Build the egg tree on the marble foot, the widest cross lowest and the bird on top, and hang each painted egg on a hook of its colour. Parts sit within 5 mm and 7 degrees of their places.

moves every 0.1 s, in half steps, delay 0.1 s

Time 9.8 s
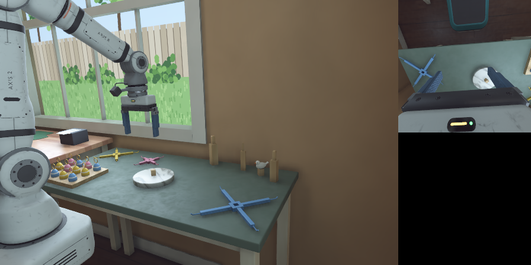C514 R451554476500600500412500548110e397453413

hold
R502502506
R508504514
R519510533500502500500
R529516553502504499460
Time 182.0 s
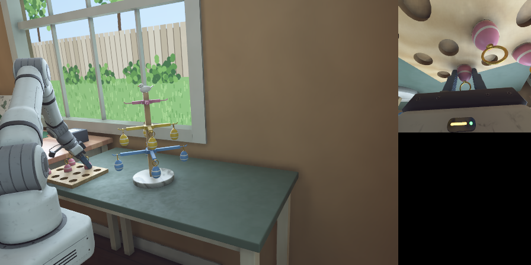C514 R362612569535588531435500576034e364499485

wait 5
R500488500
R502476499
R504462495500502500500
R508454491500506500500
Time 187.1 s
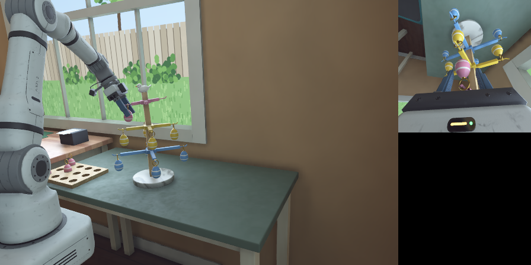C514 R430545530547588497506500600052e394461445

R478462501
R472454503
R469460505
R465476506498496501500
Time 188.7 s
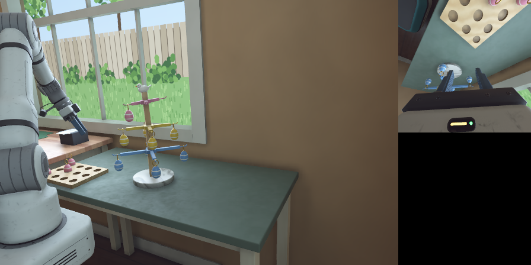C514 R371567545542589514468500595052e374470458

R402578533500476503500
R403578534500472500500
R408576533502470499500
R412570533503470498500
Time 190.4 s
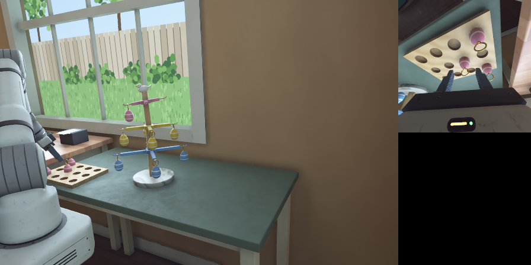C514 R335598558536588531435500576052e351492474

R525556517
R522550516500498500500
R514536512
R509524508
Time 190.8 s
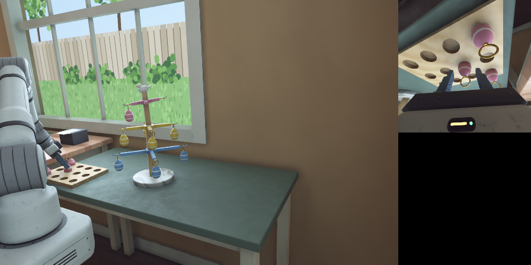C514 R339609561536588530435500576052e352499480

R505510504
hold
hold
R500500500500500500478
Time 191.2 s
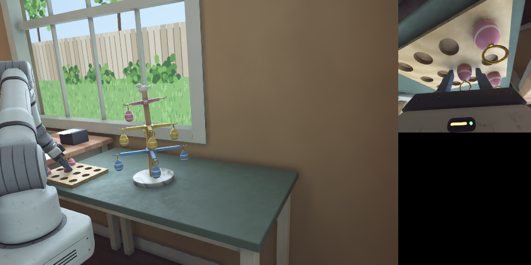C514 R340612563535588531434500576052e352501481

hold
hold
hold
hold
hold
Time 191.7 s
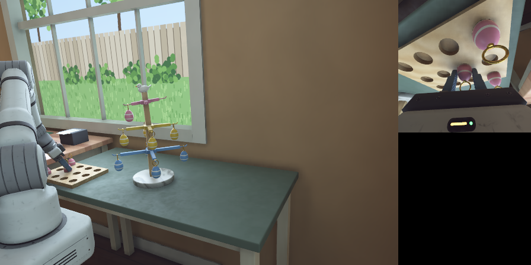C514 R340612563535588531435500576035e352501481

hold
R499498498500500500495
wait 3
R500488500
R502474499
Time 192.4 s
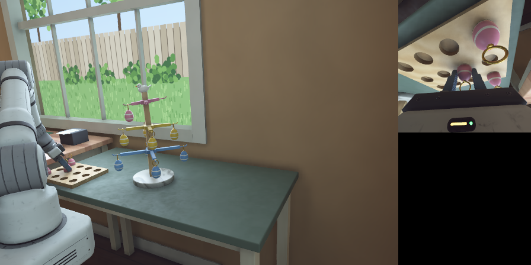C514 R340612562535588531434500576034e352501481

R505462496498498501500
R513456490497494502500
R527446480495488506500
R542432466493482508500
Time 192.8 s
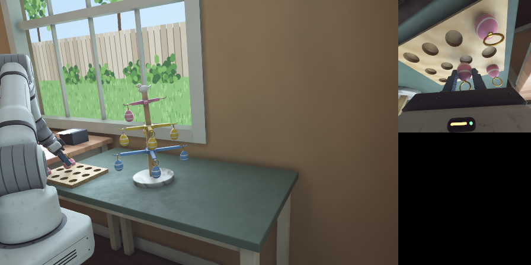C514 R342604561533589530432500573034e354496479

R556420454490476510500
R565412447486470511500
R573410444486468511500
R574410442486466511500
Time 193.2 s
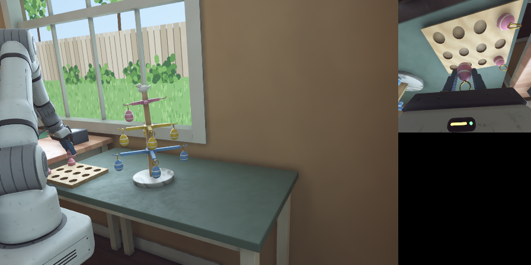C514 R354587552521593529419500559034e366479467

R574412442484466509500
R576412441483464507500
R579414442482462506500
R582414442484462505500
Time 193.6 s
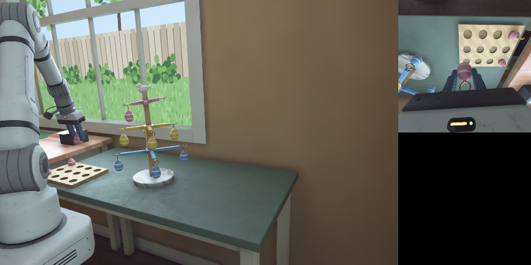C514 R370569539509597522407500537034e380465451

R584418443485460504500
R587418446487458502500
R592422449488454501500
R597426453490452500500
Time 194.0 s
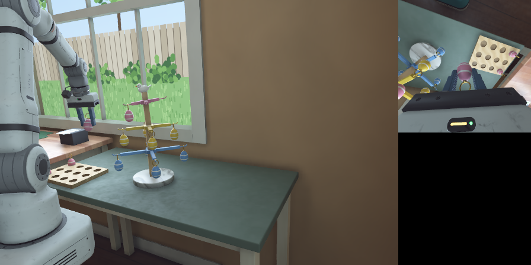C514 R388552528501599514400499508034e389458436

R603430458493452498500
R608432468496452498500
R610438474497454500500
R611442482499458498500
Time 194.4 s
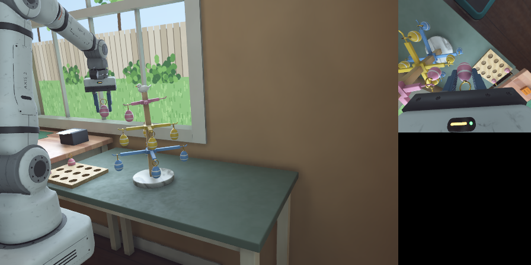C514 R409537520497599510404500473034e394455427

R615444487502460499500
R620446494503460500500
R623454501504458502500
R623464511505454504500
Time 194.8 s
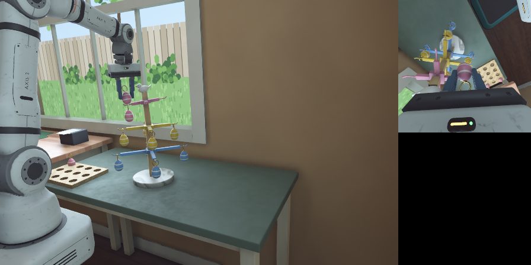C514 R433526518493599511416500446034e400456427

R621480522509450508500
R617498533511446512500
R606518546515442516500
R594532553514440519500
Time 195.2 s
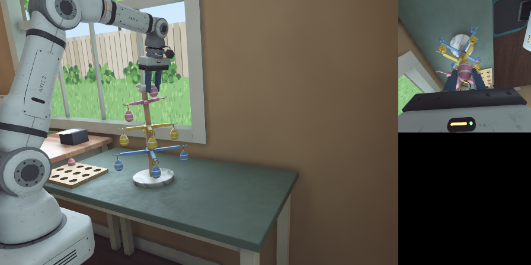C514 R458522523481598512441499419034e413461438

R572542551513446520500
R552542546510454520500
R533538538507464517500
R522534533504472515500
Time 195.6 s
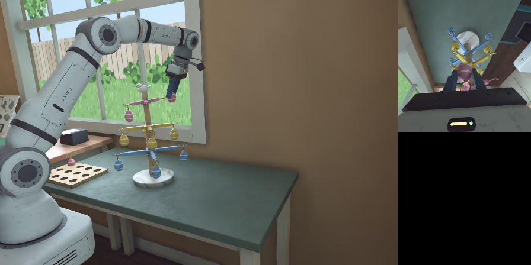C514 R472530534463593509475499403034e432477455

R512528526503478510500
R504524522502482509500
R496516515502488506500
R493514510501492504500
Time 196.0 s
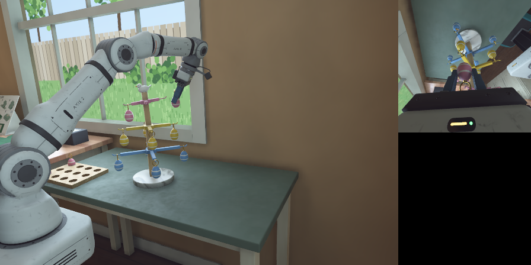C514 R474536539455589504490500400034e441489465

R490510507
R491506504501498502500
R494502502
hold
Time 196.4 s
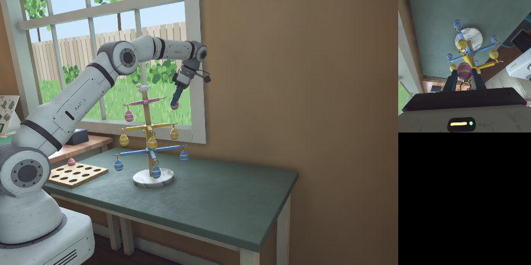C514 R472538541453588503493500400034e441492467

hold
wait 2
R491500502498500501500
R481502501
R474504502
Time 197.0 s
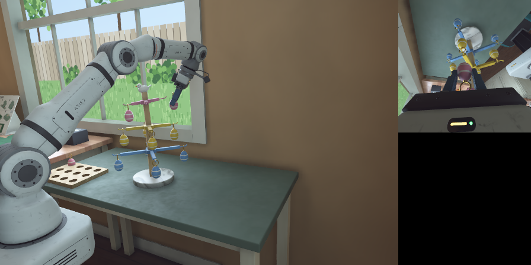C514 R471538541453588503493500400034e441491467

R472502499
R470504497
R470508497
R474512495
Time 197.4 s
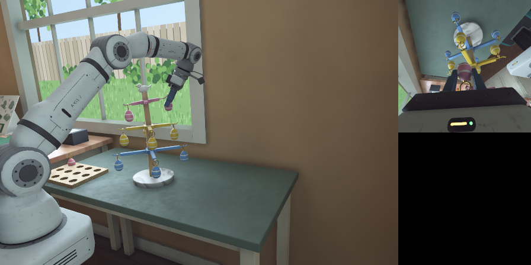C514 R465539540453588503493499400034e437487465

R475514493
R480514493
R484510495500500500518
R490506497
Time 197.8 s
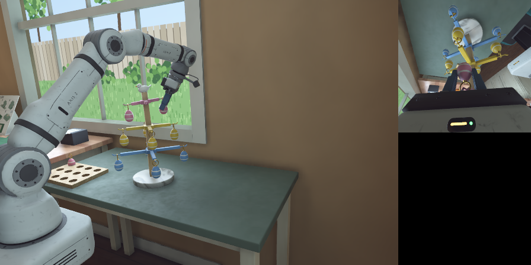C514 R460542539453588503493500400034e434483463

hold
hold
hold
hold
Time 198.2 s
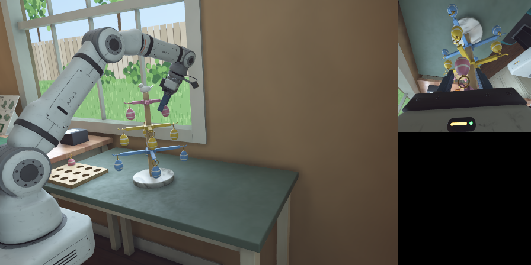C514 R459543539453588503493499400052e433482463

R502498499
R506490498
R512478499501500502500
R522458499
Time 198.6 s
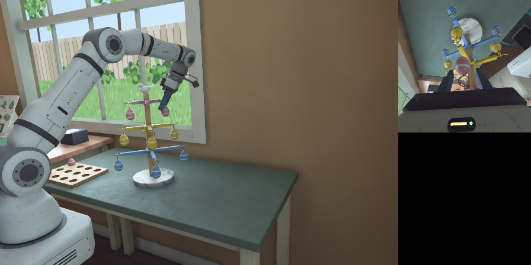C514 R460541539453588503493500400052e433483463

R529444499
R519436496500504497500
R501432494500508497500
R470418490499516496500
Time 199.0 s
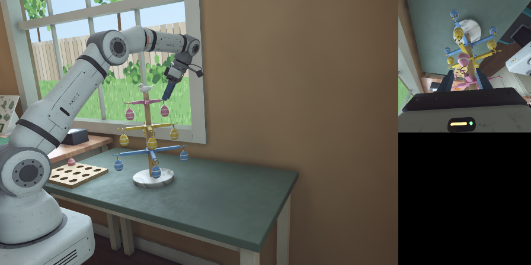C514 R464530539453588504491500400052e435484463

R446414490498524494500
R422418493498532491500
R408434496497538490500
R404462504496540491500
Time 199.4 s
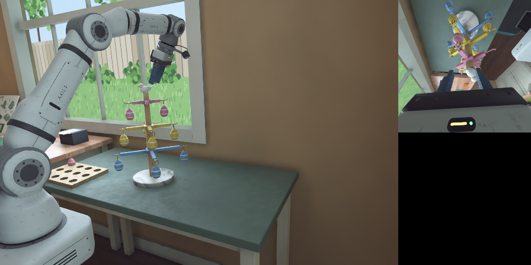C514 R452513537459591512472500404052e426474455

R402490513495542494500
R403522524496546495500
R401546531496548495500
R403564537496548495500
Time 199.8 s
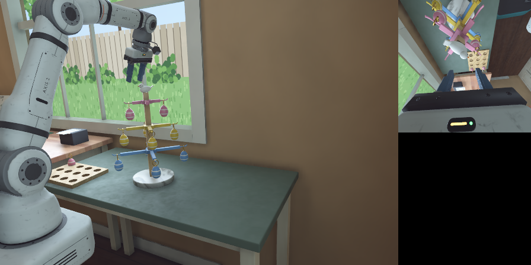C514 R432513540469593521443500418052e411463445

R408576541496546495500
R412584543495544496500
R414586541496542498500
R414586541496542498500
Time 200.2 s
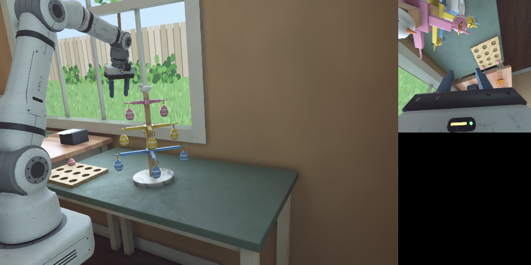C514 R412530548480595526420499440052e402461444

R413582540496542498500
R409580538496542498500
R406576537497540500500
R403576537497540500500
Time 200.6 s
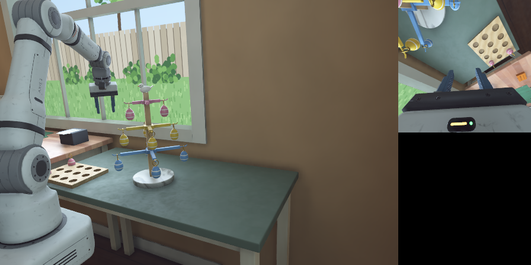C514 R393547556490596527406500467052e395464450

R403574537500540500500
R403574537503540500500
R402574535503538500500
R402574535503538500500
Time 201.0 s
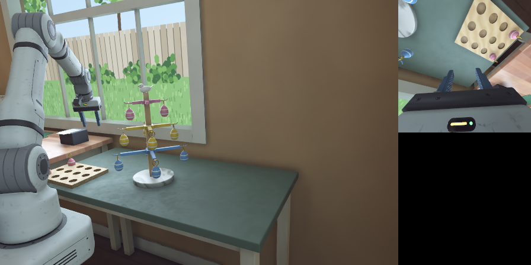C514 R373563564499596529400500495052e386470460

R403576537506538501500
R405574536507538500500
R405574536507536500500
R408574533507536500500
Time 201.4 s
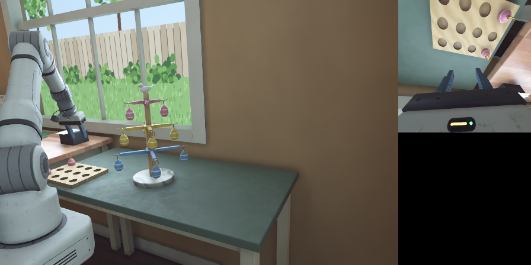C514 R352578571507595532403500522052e373480472

R414570531506534498500
R427558526506528498500
R441546521504522499500
R462528513503516500500
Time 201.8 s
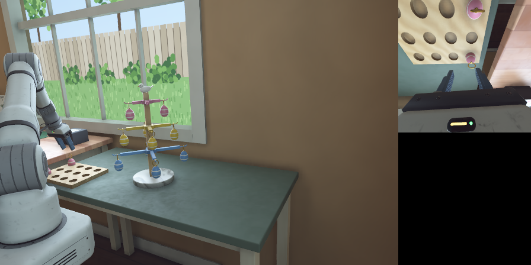C514 R335592577516593533410500544052e360495481

R476518508503510500500
hold
R498502501
hold
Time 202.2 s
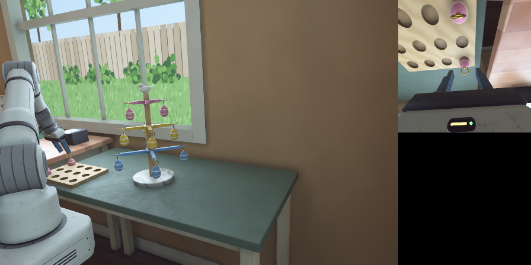C514 R331595579518593533413499549052e355501483

R500500500
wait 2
R502508503499500498500
R505520506
R508540514
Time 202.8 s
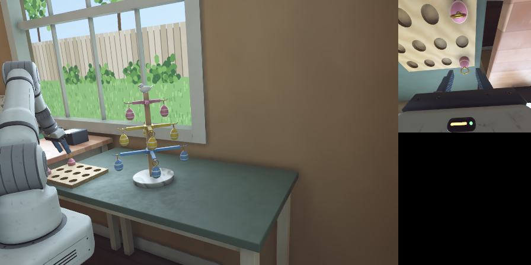C514 R331596579518593533413500549052e355502484

R511552519
R513560520
R511554519
R508540514
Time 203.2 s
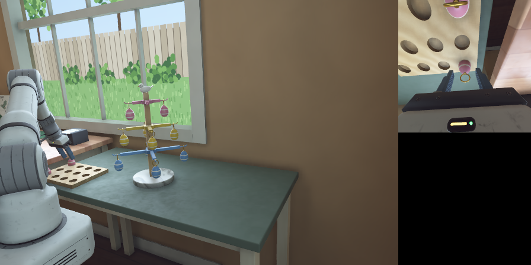C514 R333606582519593532413500549052e355509488

R504524509
R502510503
hold
hold
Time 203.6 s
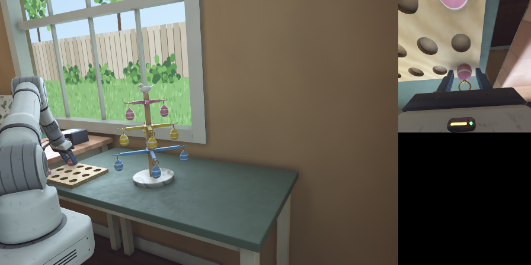C514 R334612585518593532413500549052e355514490

R500500500500500500478
hold
hold
hold
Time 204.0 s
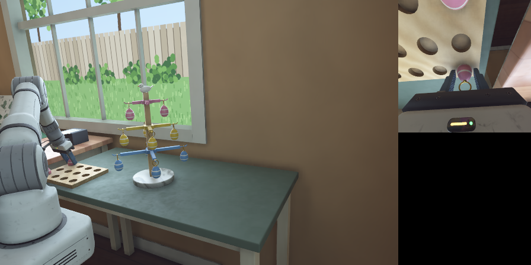C514 R334612585518593532413500549038e355514490

hold
hold
R500498500500500500494
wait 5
R500488500
R500474497
R505460494
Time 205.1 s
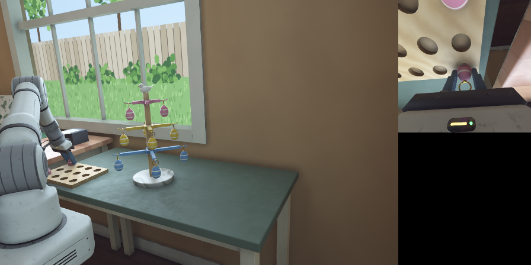C514 R334612585518593532413500549035e355513490

R512452486498496501500
R529440469494492505500
R548432450489488506500
R561428435485484506500
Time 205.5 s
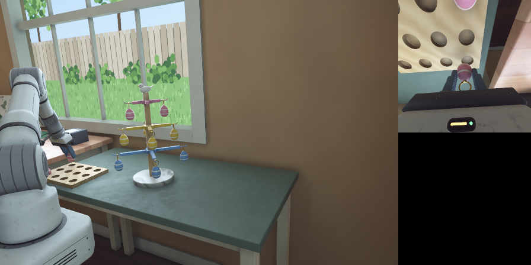C514 R337602581516594531412500547035e358504486

R570430426483482507500
R576434421483482507500
R582436419484482505500
R585442420485482504500
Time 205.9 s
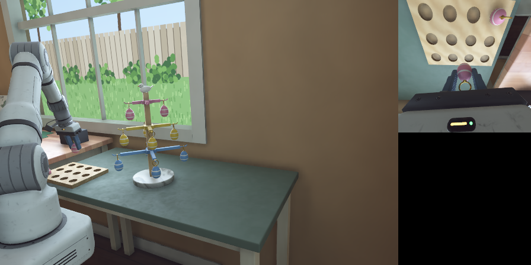C514 R352587567508597523406499535035e370485476

R587446419487482502500
R590452416490482503500
R590456416491484502500
R590460413494484499500
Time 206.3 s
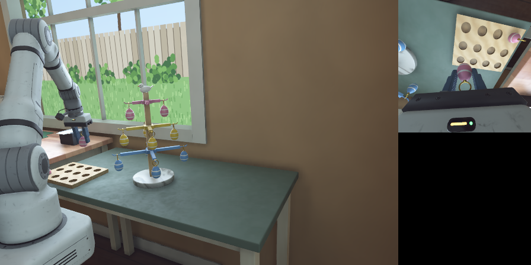C514 R370576550503599516403500523035e381471462

R585462410497486500500
R579460405499488498500
R575460400499488498500
R572458399500488500500
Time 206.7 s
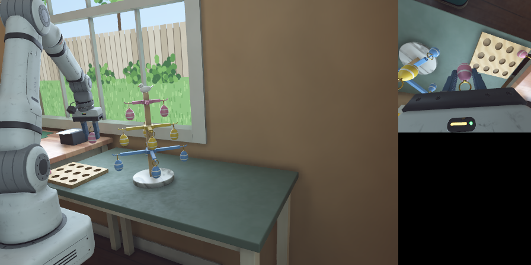C514 R388568532502599514401500513035e390461445

R572456402502490499500
R577452408503488498500
R584450418504486499500
R597450433507484500500
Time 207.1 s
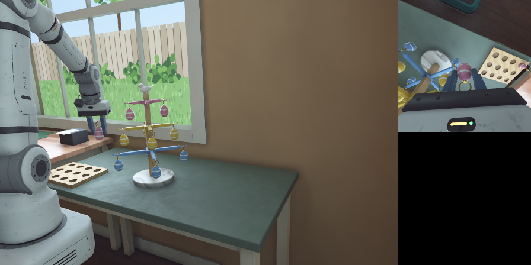C514 R403559512501599516400500504035e393455423

R605450450510482500500
R613450471512480499500
R618452488514478499500
R618458505516478501500
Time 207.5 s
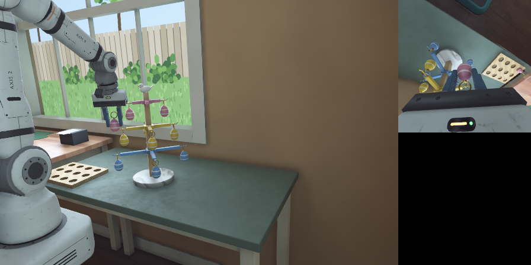C514 R424549501497597523400499491035e393453410

R614462516516480501500
R594470523513484500500
R572480524510486500500
R547490523507490500500
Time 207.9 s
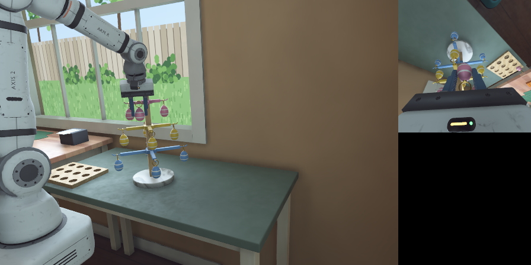C514 R446541504492594533403499477035e399454415

R524496519
R510498513503498500500
hold
R500500500
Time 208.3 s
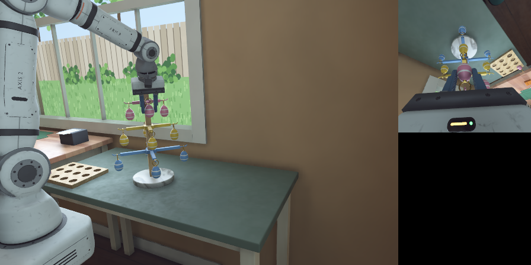C514 R453539508490593535404500472035e403455420

hold
hold
hold
R498502507
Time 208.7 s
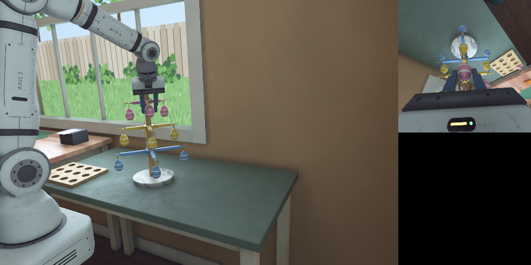C514 R453539508489593536404500472035e403455420

R496506515
R495508524500502500500
R493510525
R493510525
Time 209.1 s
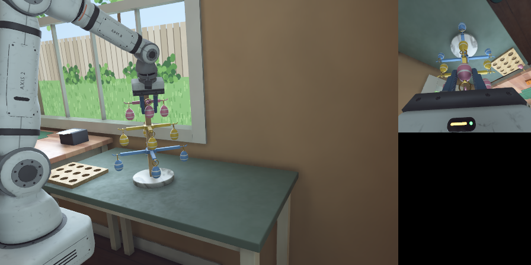C514 R452541511490593536404500473035e404455421

R493512525
R493512525
R495514524
R494514519
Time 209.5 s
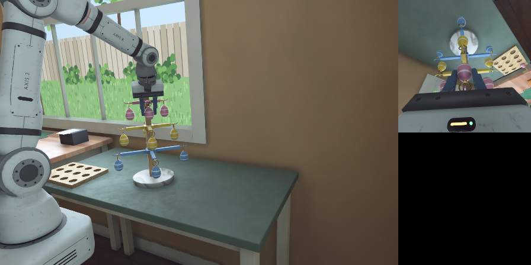C514 R451543516490593536404500473035e405456425

R496512515500500500517
R498506507
R500502503
hold
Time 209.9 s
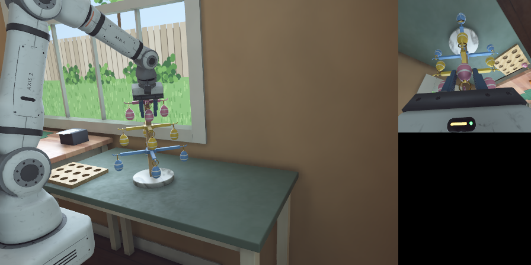C514 R450545519490593536404500473043e407457428

hold
hold
hold
hold
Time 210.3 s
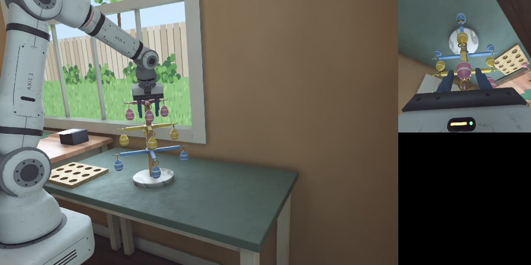C514 R450545519490593536404500473052e407457428

R501488494
R503472490
R506452481502500499500
R503438478
